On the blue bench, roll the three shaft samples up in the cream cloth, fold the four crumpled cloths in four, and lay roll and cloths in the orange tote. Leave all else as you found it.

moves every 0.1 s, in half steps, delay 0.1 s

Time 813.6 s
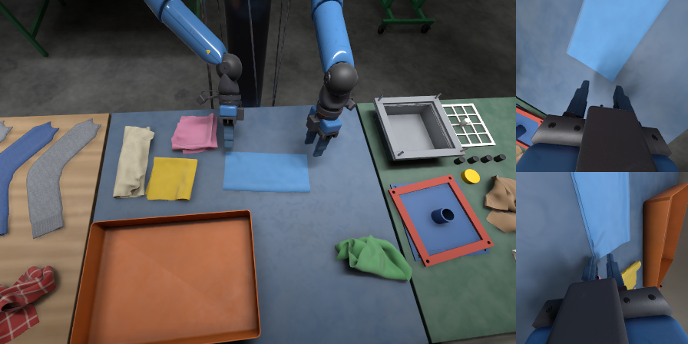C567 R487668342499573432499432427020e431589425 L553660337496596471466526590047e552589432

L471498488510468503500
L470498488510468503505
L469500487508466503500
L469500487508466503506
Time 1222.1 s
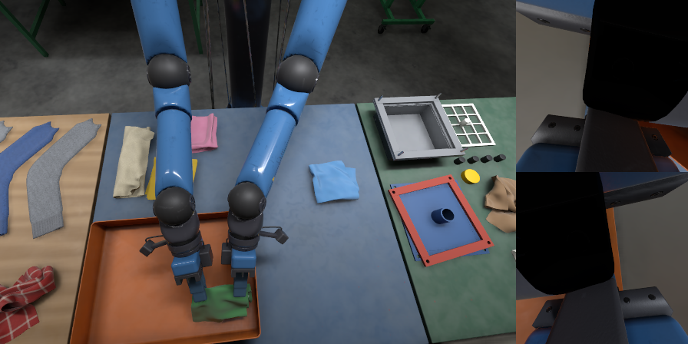C567 R477652235518564425505424436004e454609357 L498652237494564423494577564005e531605356

R498506522506500500500 L497504520506500500500
R499506518507500501500 L497504519506500500500
R497504514 L498504516504500500500
R499502513504500500500 L501504513504500500500
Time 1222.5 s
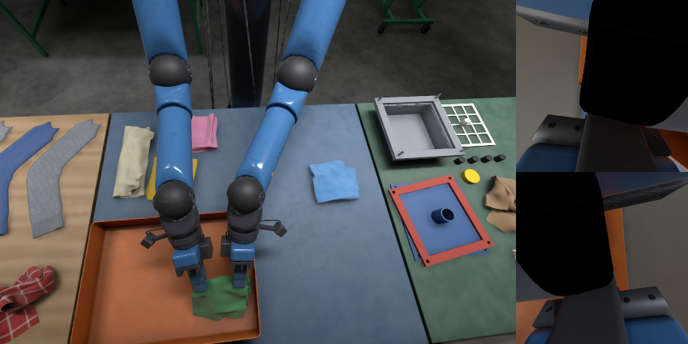C567 R476653239518567428506427432004e454611360 L497653241494567426494574568005e531607358

R499502509 L501502508
hold
R501502502
hold
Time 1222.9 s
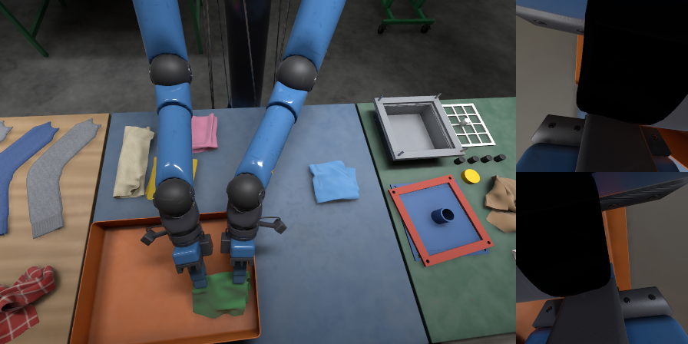C567 R476654241518569430506428431004e453612361 L497654243494569428494572569005e531608359

hold
hold
R500500504502500499500 L500500504503500501500
R499502509504500500500 L499502509
R499504513504500500500 L499506513504500500500
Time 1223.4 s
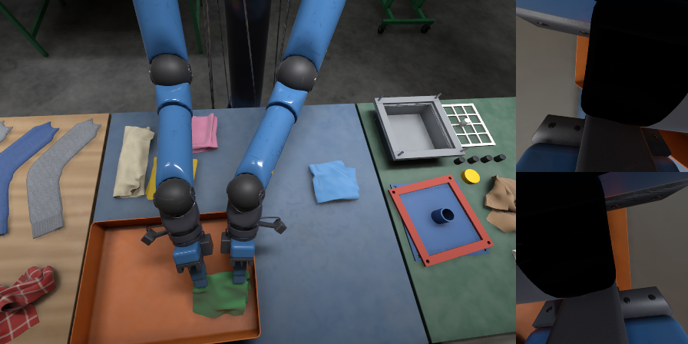C567 R476654241518570430506429430004e453612361 L497654243494569428494571570005e531609360

R498506516507500501500 L499506518509500501500
R497508520509500501500 L497506520511500500500
R499510524511500500500 L497510525511500500500
R498512527513500501500 L498514527512500502500
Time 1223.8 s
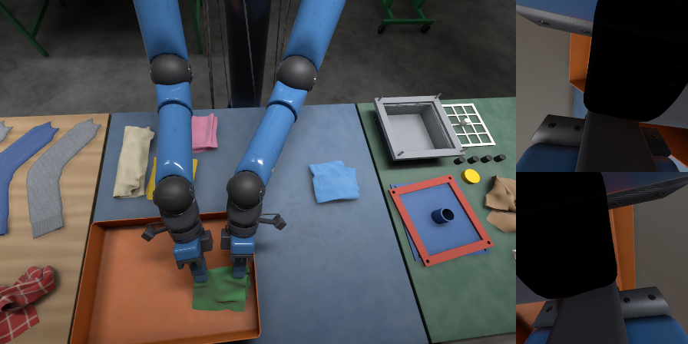C567 R476656245518574435506433426004e453613363 L497656247494574433494567574005e531610361

R497512525513500501500 L498512527513500501500
R497512525513500501500 L499512524513500501500
R497514525513500501500 L499512524513500501500
R499514524513500501500 L499514524513500501500
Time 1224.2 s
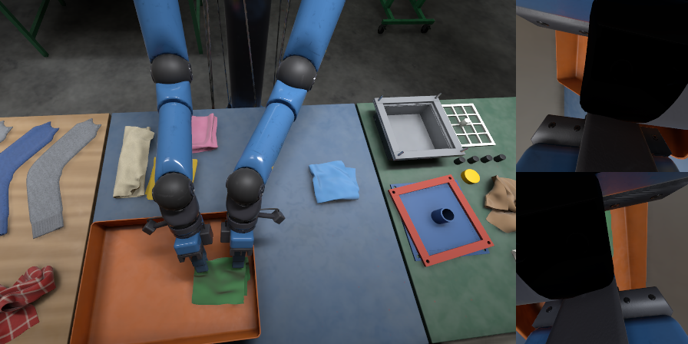C567 R475658250517579441507440421004e453614364 L497658252493579439493560579005e532610362

R499514524513500501500 L497514525513500501500
R499512524513500501500 L497514525513500501500
R497514525513500501500 L498514522513500501500
R496514523513500501500 L498514522513500501500
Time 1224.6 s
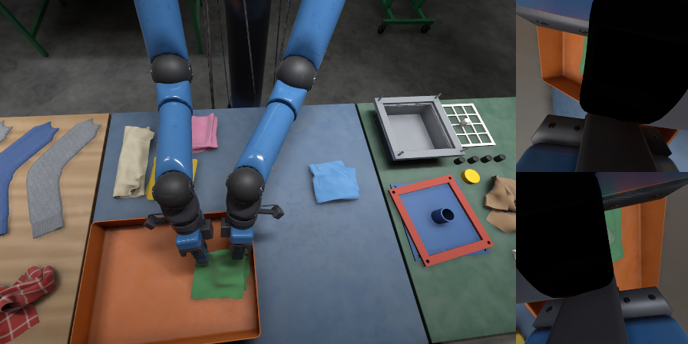C567 R475662256516585449507448415004e453614364 L496662258493585447493552585005e532611362

R498514522513500501500 L499514524513500501500
R498514522513500501500 L497516525513500501500
R499516524513500501500 L498516522513500501500
R497516525512500502500 L498514522512500502500
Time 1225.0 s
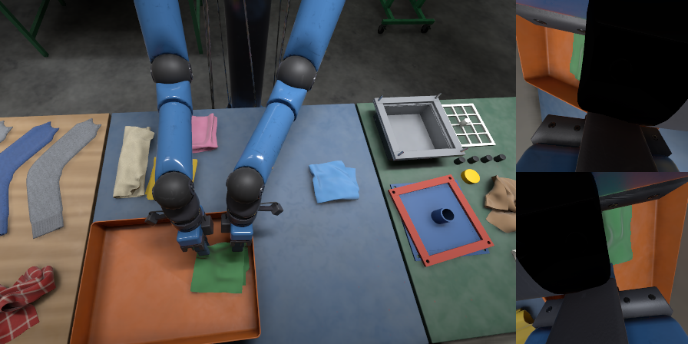C567 R474665261516589458508457410004e453614364 L496665263492590456492543590005e532611362

R499516524512500502500 L498514522512500502500
R498514522513500501500 L499516524513500501500
R498514522513500501500 L498514522512500502500
R497512520511500500500 L498512522509500501500
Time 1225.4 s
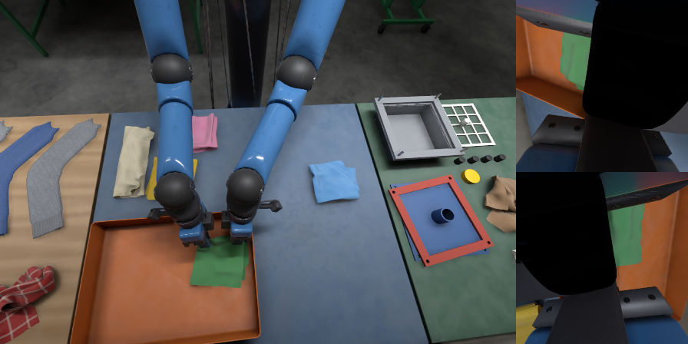C567 R474668266515593467508465407004e453614364 L495669268491593465492535593005e532611362

R499510518509500501500 L499510518509500501500
R499506513 L499508513507500501500
R499504509504500500500 L499504509504500500500
R498504505 L500502506
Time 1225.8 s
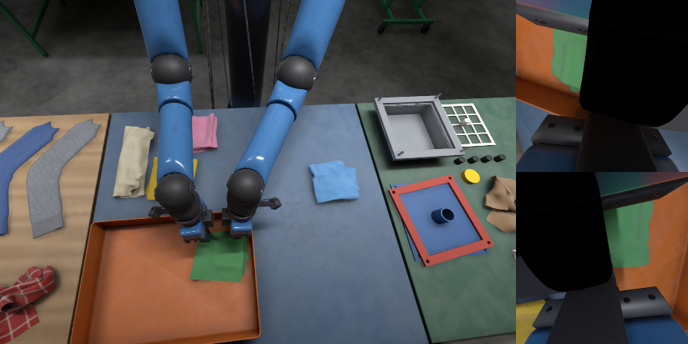C567 R474671269514595472508471405004e453614365 L495671271490595471491529595005e532611362

hold
hold
hold
R500502504 L500502504
R499502507500500500510 L500502506500500500510
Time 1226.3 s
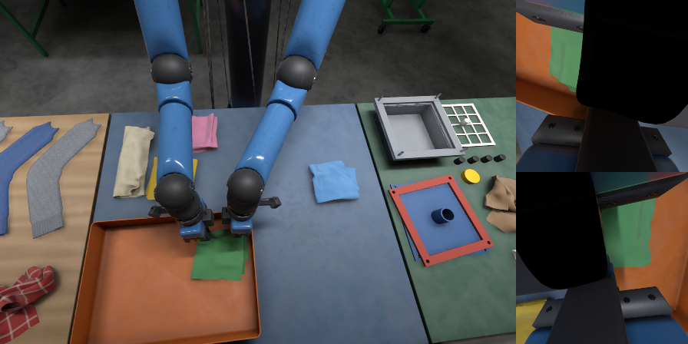C567 R473671270515595474508472404005e453614364 L495671272490595471492528596005e532611363

R500502504 L501500502
R501502497501500502521 L500500496502500499521
R501500491 L501498491
R500498489 L502496488
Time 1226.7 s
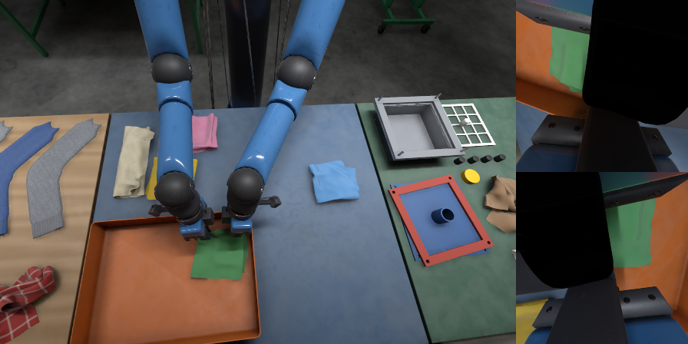C567 R473671270514595474508472404014e453614364 L495671272490595472492527596015e532610362

R501490491 L501490491
R501484497 L499486498
R501482504 L500482504
R501480508 L499480509
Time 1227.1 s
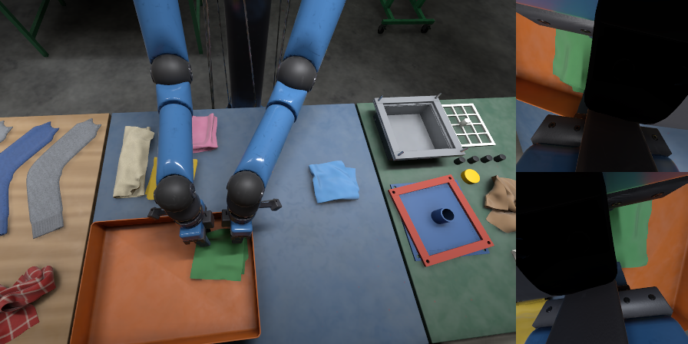C567 R473670269514595474508472404026e453614363 L495670271490596472492527596026e532610361

R500478511 L500480511
R498478512 L498478512
R498476512 L498474512
R498472512 L498472512
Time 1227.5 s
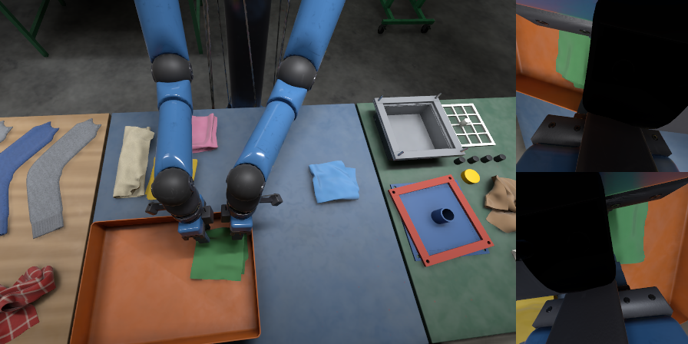C567 R473665271514595473508472404026e453615365 L495665273490595472492527596026e532611363

R498466512 L498466512
R500464511 L499464509
R500476506 L500476506
R501492502
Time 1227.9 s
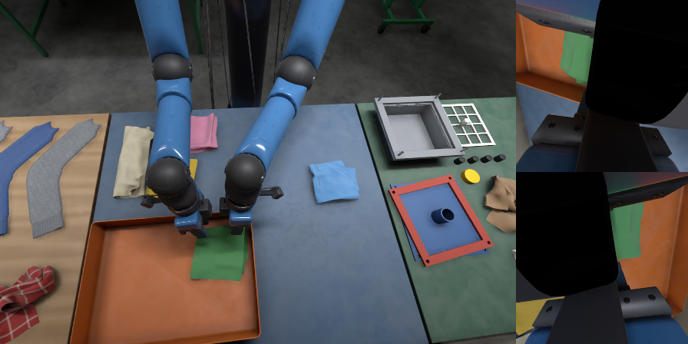C567 R473658273514595473508472404026e453616367 L495658275490595472492527596026e532612364

hold
hold
R503492501499496498500 L505492502498498501500
R507484506497494499500 L512484508497494499503
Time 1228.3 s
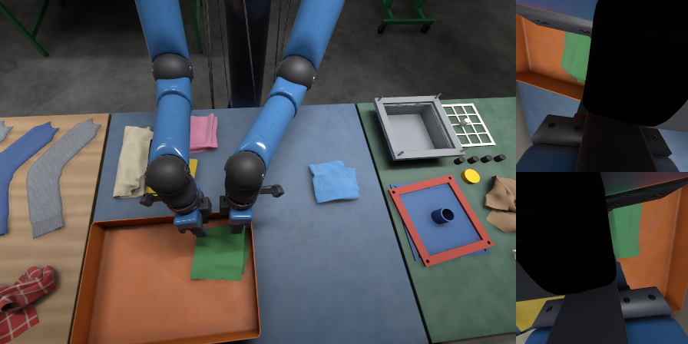C567 R473657273514595474508472404026e453616367 L495657275490595472492527596026e532612365

R511476511496490500500 L524476516497488499500
R519472514496484500497 L533472523496484501500
R530476516496478501500 L545476527498478501500
R542484518496476501500 L554484532501472502500
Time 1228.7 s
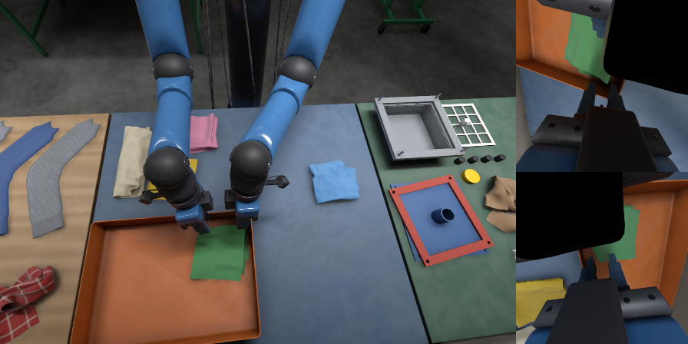C567 R476653275517595472516470406026e453616368 L499652279492595469484530594029e534615368

R550492517496474501500 L555494534503470503500
R552498516496474501500 L554500532504470505500
R553500515496474501500 L553504530504470505500
R553502515496474501500 L554504532506470504504
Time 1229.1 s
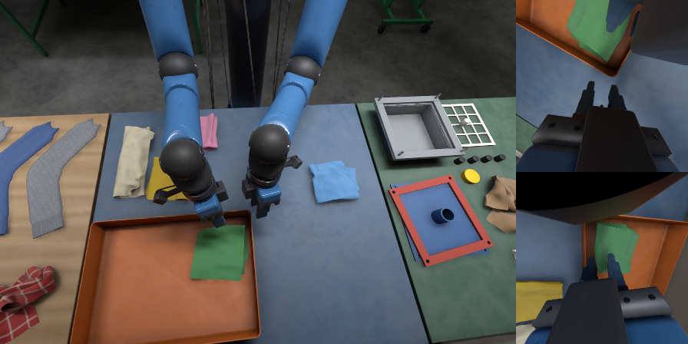C567 R486650279521594473534467412023e456617369 L511651286497595469463527589029e539620375

R553502515496472501500 L552504533506470504500
R552502516496472501497 L554504532504470505500
R552502516496474501500 L554506532506470504500
R554504517496474501500 L552506533506472504500
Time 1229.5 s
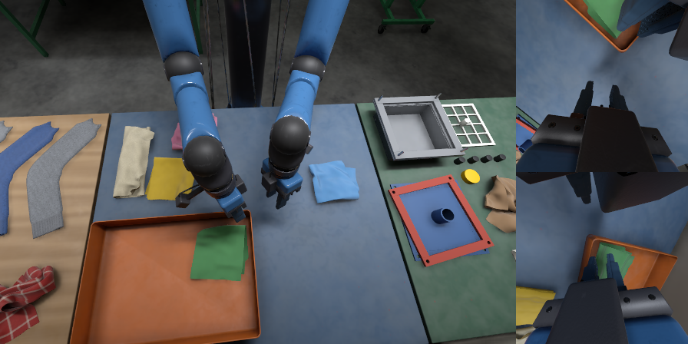C567 R497651282525594475552466422020e459617370 L523652293500596472443523579033e544623381

R554504517496474501500 L552504533504472505500
R554504517496474501500 L552504533504470505503
R552504518496474501500 L552504533506470504500
R552506516496472501497 L552506533506470504500
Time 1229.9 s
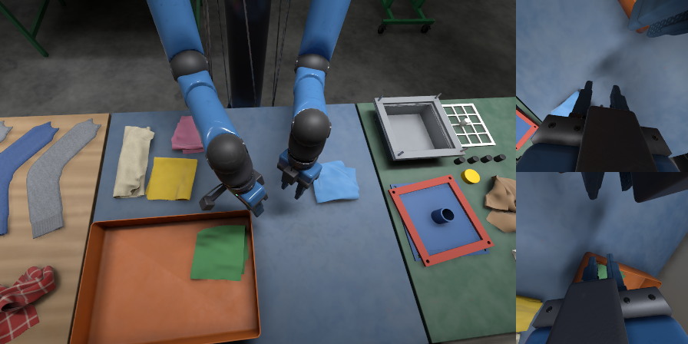C567 R509652286528593478567465434020e463616370 L534653300502597476426517565036e548625387

R552508516496472501500 L552508533506470504500
R552508518496474501500 L551508536506470504500
R552510516496474501500 L552510537504470505500
R554512517496474501497 L552514537504470505503
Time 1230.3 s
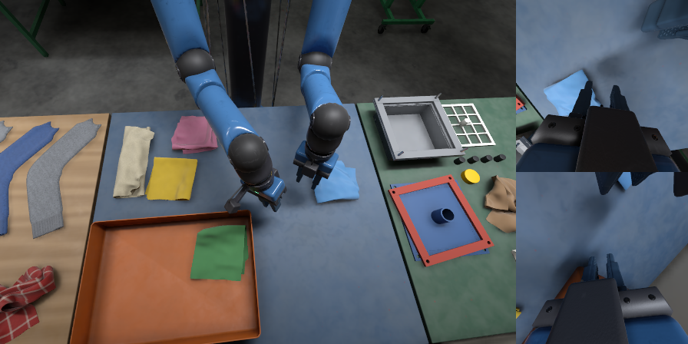C567 R521654289531593481579464451019e467615370 L546654307503598481412512547036e551627392

R552512518496474501500 L552514537506472504500
R552512516496474501500 L552516537506472504500
R552514516496474501500 L550516538503470503500
R552514518496474501500 L551516540503470503504
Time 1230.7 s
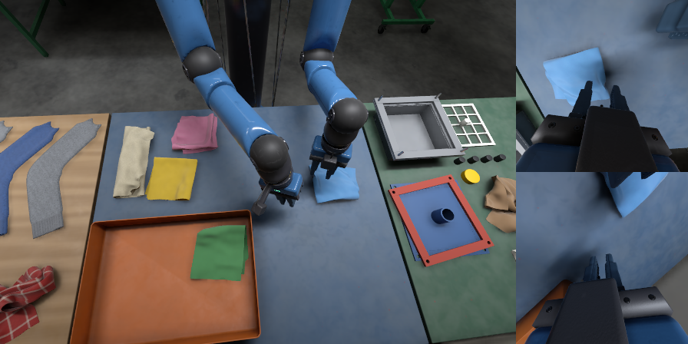C567 R534657293533593486589464471016e474612369 L559658317503599485403507523039e554628401

R552512518496474501500 L551514540506470504500
R551512519496474501497 L551514540506470504500
R552514516496474500500 L551516540506470504500
R550514517496474501500 L549516536504472505500
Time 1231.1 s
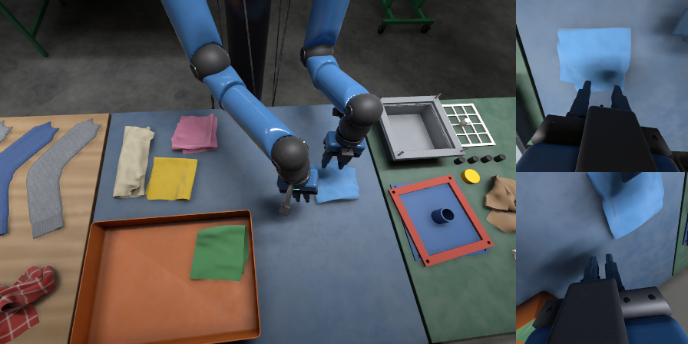C567 R544660297534594489593465488016e478610368 L569661324503599489400503504041e555629405

R542510513498476501500 L543514532503476503500
R535508512498482501500 L535510527503480503500
R525506507498488501500 L525506518503486501500
R515504505498492501500 L515504511503490501500
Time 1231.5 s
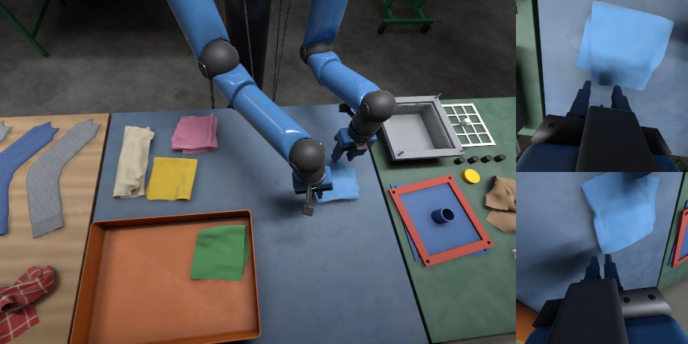C567 R554663300534594494594466505013e484606366 L578664331501600492401500485041e555629409

R507500501 L507502506
hold
hold
hold
R503500501 L498502501
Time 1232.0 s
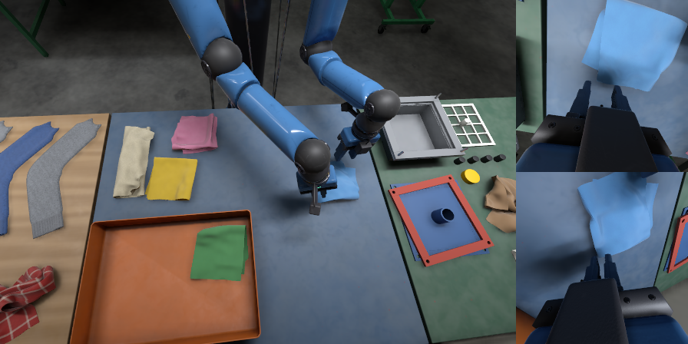C567 R556663300534594494594466508013e485604366 L580665333501600493402500481041e555629409

R504502500 L498506501502502499500
R509506501 L498510501502506499500
R513510499 L498512501503506501500
R517512500 L497516503504508500500
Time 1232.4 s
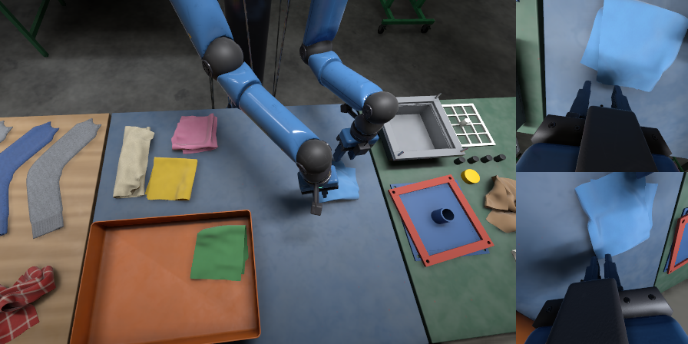C567 R558665300534594494594466508013e486603365 L580667333501600495401500484041e555629409

R520512501 L497520503504510500500
R522514500 L496522501505510502500
R522516500 L496520501505508502500
R517518500 L498520501504506500500
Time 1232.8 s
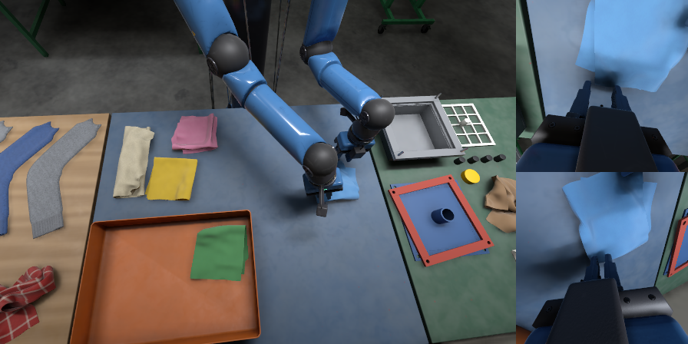C567 R562667300534594494594466508013e489600363 L579671333500600498401500490041e555629409

R513518499 L498520501502504499500
R509518501 L498518501
R504514500 L498514501500502500500
R503510501 L500510500
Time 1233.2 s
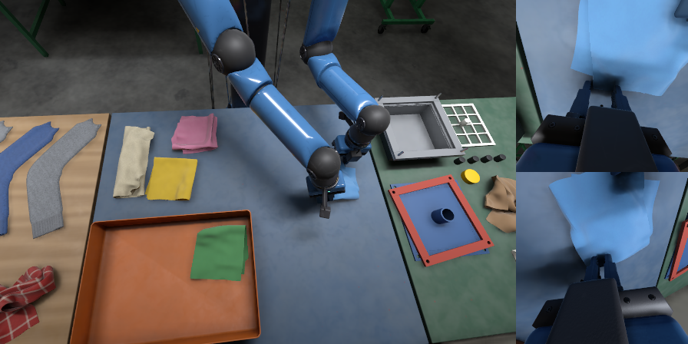C567 R564672300534594494594466508013e493595361 L579675333500600500400500493041e555629409

R502506499 L500506500
R502504499
hold
hold
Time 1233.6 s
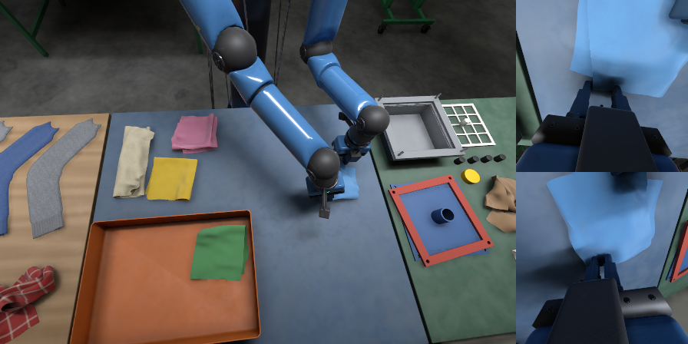C567 R565673300534594494594466508013e493594360 L579675333499600499400499493041e555629409

hold
R500502500
L501506502502500499496
R502502499
L503504501502500499490
L504504500
R500502500 L507504501501498497490
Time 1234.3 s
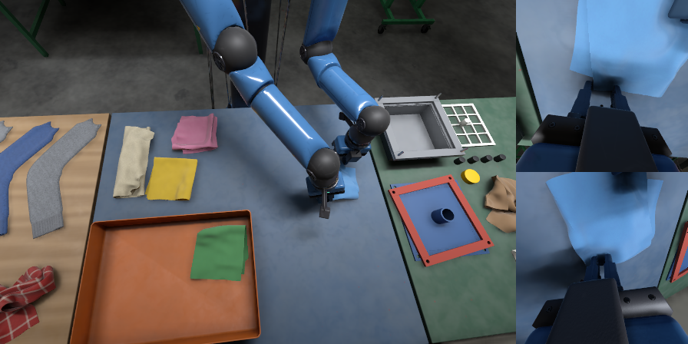C567 R565673300534594494594466508013e494594360 L579675333499600500400499493031e555629409

L510504503501498497490
L510504503
L507504501500500500503
hold
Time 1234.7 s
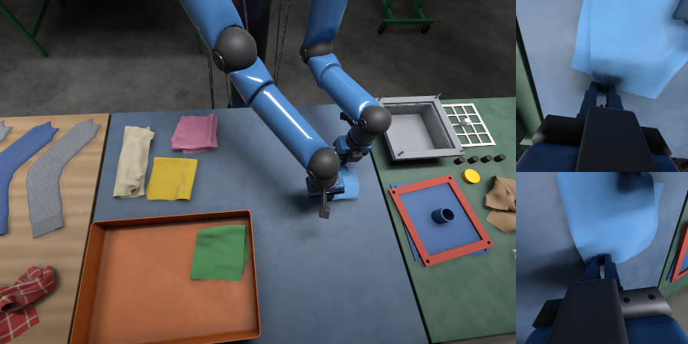C567 R565673300534594494594466508013e494594360 L580675334500600500400500493021e555629408

hold
hold
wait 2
L500504500502500499490
hold
